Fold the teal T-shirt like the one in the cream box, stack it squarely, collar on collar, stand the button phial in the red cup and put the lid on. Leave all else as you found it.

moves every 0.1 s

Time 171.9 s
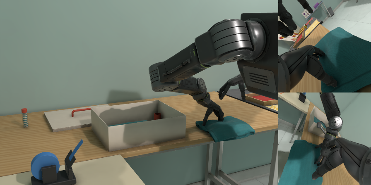C514 R604585564492600501401492511081t512489603i518589604m504590605r489590602l476588586e701522556 L586616570501600501408501460081t512511603i518418606m503410605r489410602l477412586e522550505

Li500503501
Li500502500m499501500
Li500501500
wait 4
Lm501500500
hold
hold
Lm500500501
hold
Li501502500
hold
Li500502501
Li500503501
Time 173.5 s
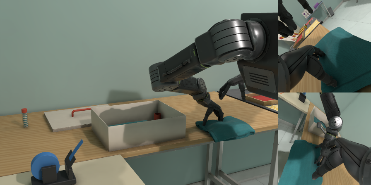C514 R604585564492600501401492511081t512489603i518589604m504590605r489590602l476588586e701522556 L586615570501600501408501460081t512511603i518419606m503410606r489410602l477412586e522550505

Li500502501
hold
R501499500500501501500 L500500497i500501500m500500499
R502498501501503501500 L500500496i500500499
R503498501501504501500 L501500495
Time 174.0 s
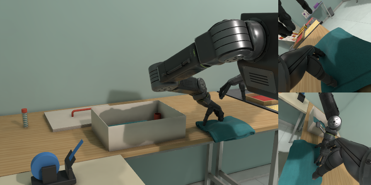C514 R604585565491600501401491513081t512489603i518589604m504590605r489590602l476588586e702522555 L586615570501600501408501460081t512511603i517419606m503410605r489410602l477412586e522550505

R503497501501505501500 L501500495i501499500
R503497502500505501500 L501500496
R503497503500506502500 L501499497i500501500m501500500
R503497503501506502500 L500495498i500501500
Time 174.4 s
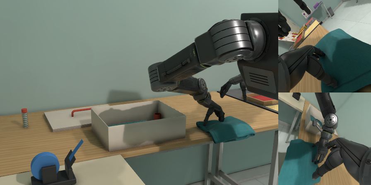C514 R605584566489599502402489519081t512489603i518589604m504590605r489590602l476588586e704522554 L587615569501600501408501460081t512511603i517419606m503410605r489410602l477412586e522550505

R503497504501506502500 L499490498
R502497504501507502500 L499482499i500502501m500500501
R501497504501507502500 L498475499i500500501e493485503
R501496504501508502500 L498471499i500493498
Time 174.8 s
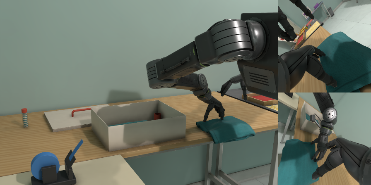C514 R606584568487599504405486527081t512489603i518589604m504590605r489590602l476588586e705523553 L586609569500600501408501460081t512511603i517419607m504410606r489410602l477412586e520547505

R500496505501508502500 L497470499500498500500i500492498
R500496506501508502500 L495473499501493499500i500494498
R499496506501508502500 L493475500502487498500
R498496506501508502500 L490478499502483497500
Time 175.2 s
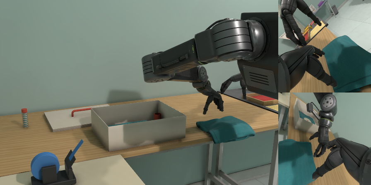C514 R606582570485599506408484536081t512489603i518589604m504590605r489590602l476588586e706524552 L585600569501600502413502451081t512511603i517413605m504410606r489410602l477412586e516542504

R497496506501509502500 L486478499503480497500
R497496507502509503500 L483479499503480497500
R497496507502509503500 L481480499503479496500
R497496507502509503500 L479481500503479496500e483494485
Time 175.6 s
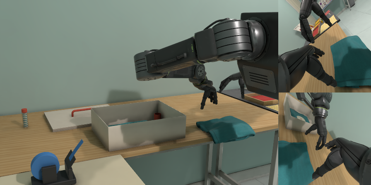C514 R605581573483598509413480545081t512489603i518589604m504590605r489590602l476588586e706525552 L579593569504600506427507432081t512511603i517413605m504410606r489410602l477412586e509539499

R496495508501510502500 L478481500503479497500
R495495508500510503500 L477482500503479497500
R495496508499511505500 L477483500503479497500
R493496508499511506500 L477485500503479496500
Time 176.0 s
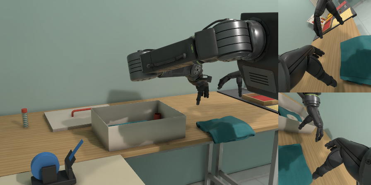C514 R603580576480597511420477555081t512489603i518589604m504590605r489590602l476588586e705527552 L571587570506599511447512416081t512511603i517412605m504410606r489410602l477412586e504538493

R492496508499511506500 L479487500503479496500
R490496509500511506500 L480487501504479495500
R489496509499511506500 L480488501505479494500
R487496509499511506500e486506508 L480489501505480493500
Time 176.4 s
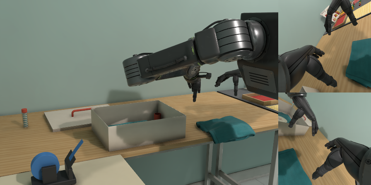C514 R600579580474596512430473566081t512489603i518589604m504590605r489590602l476588586e703530553 L564583570509598517470519406081t512511603i517412605m504410606r489410602l477412586e501541487

R486496508499511506500e485507508 L481490501505480493500
R485496508500510505500 L482491501505481494500
R485496508500510505500 L482491501505481494500
R484496508499510505500 L483491501505482494500
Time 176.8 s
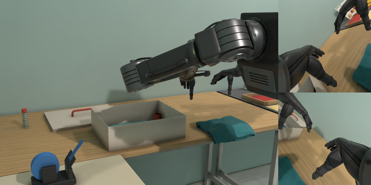C514 R594577583470594515440469574081t512489603i518589604m504590605r489590602l476588586e698533556 L558580571512596525494526404081t512511603i517412605m504410606r489410602l477412586e500545482

R484496508499510505500 L483492501505482494500
R484497507499509505500 L484493501505483495500
R484497507500508505500 L485494501504484495500
R485497507500508504500 L486495501504485496500e500505496
